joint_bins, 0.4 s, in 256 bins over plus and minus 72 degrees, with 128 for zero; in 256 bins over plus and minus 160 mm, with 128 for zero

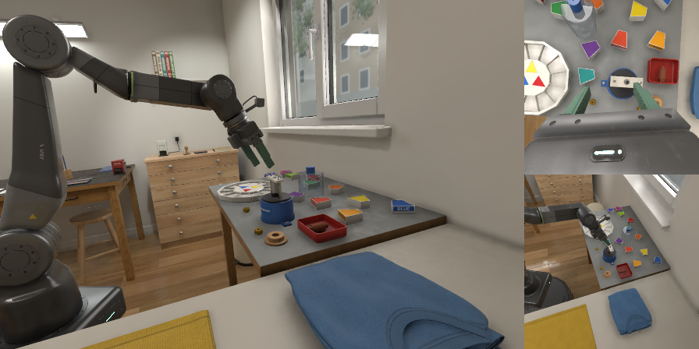R joints -35 22 77 -5 53 2, 572 259 163, 42 21 -88, 55 -83 7, 79. Torso joints 245. Camera 652 -452 280, -11 97 -21, 99 10 -8

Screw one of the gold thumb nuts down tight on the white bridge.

120 137 123 132 153 97 93 128
